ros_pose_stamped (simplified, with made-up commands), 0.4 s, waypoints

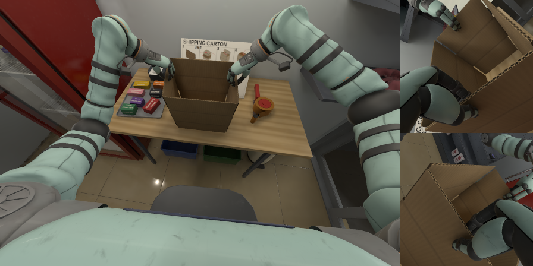R 518 -87 291, 25 -1 -97, -26 96 -7, 0, tips 14 34 104, 17 44 105, 5 42 105. L 528 177 291, 25 -1 -97, -25 97 -7, 0, tips 12 -35 104, 17 -44 104, 5 -46 106. Base. Camera 80 7 617, 53 5 -84, 9 -100 0
right_pose: {position: {x: 0.5185, y: -0.0873, z: 0.2907}, orientation: {x: -0.133, y: 0.983, z: -0.021, w: 0.123}}
right_gripper: {position: 0.0000}
right_thumb: {thumb_x: 0.0144, thumb_y: 0.0336, thumb_z: 0.1038}
right_index: {index_x: 0.0173, index_y: 0.0439, index_z: 0.1048}
right_middle: {middle_x: 0.0047, middle_y: 0.0417, middle_z: 0.1045}
left_pose: {position: {x: 0.5278, y: 0.1765, z: 0.2907}, orientation: {x: -0.130, y: 0.983, z: -0.021, w: 0.124}}
left_gripper: {position: 0.0000}
left_thumb: {thumb_x: 0.0116, thumb_y: -0.0351, thumb_z: 0.1040}
left_index: {index_x: 0.0174, index_y: -0.0435, index_z: 0.1043}
left_middle: {middle_x: 0.0052, middle_y: -0.0464, middle_z: 0.1057}
base: {forward: 0.0000, left: 0.0000, turn_left: 0.000}

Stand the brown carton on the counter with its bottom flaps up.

right_pose: {position: {x: 0.5438, y: -0.0789, z: 0.2707}, orientation: {x: -0.043, y: 0.999, z: 0.001, w: 0.000}}
right_thumb: {thumb_x: 0.0177, thumb_y: 0.0666, thumb_z: 0.0826}
right_index: {index_x: 0.0159, index_y: 0.0222, index_z: 0.0924}
right_middle: {middle_x: 0.0040, middle_y: 0.0297, middle_z: 0.0971}
left_pose: {position: {x: 0.5572, y: 0.1852, z: 0.2707}, orientation: {x: -0.043, y: 0.999, z: -0.002, w: 0.004}}
left_thumb: {thumb_x: 0.0180, thumb_y: -0.0696, thumb_z: 0.0817}
left_index: {index_x: 0.0161, index_y: -0.0230, index_z: 0.0913}
left_middle: {middle_x: 0.0039, middle_y: -0.0302, middle_z: 0.0964}
base: {forward: -0.0001, left: -0.0005, turn_left: 0.001}
